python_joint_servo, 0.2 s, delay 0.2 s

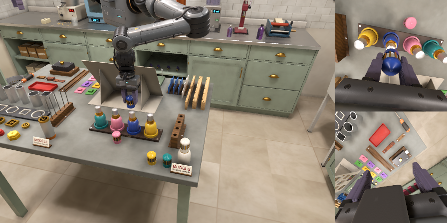R joints -12 137 12 101 -73 43 119, 425 -459 493, 0 0 -100, 0 -100 0, 94. L joints 48 86 -62 129 -80 -11 -16, 302 402 195, 0 0 -100, 53 -85 0, 38. Torso joints 754. Base. Camera 768 1131 751, -56 -58 -59, -72 69 0
right.servo_j([-0.215, 2.388, 0.214, 1.771, -1.282, 0.754, 2.070])
right.gripper.move(0.094)
left.servo_j([0.838, 1.501, -1.089, 2.252, -1.402, -0.192, -0.286])
left.gripper.move(0.038)
torso.move(0.754)
base.move(0.000, 0.000, 0.000)

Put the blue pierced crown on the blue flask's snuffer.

left.servo_j([0.807, 1.488, -1.109, 2.228, -1.362, -0.226, -0.306])
left.gripper.move(0.035)
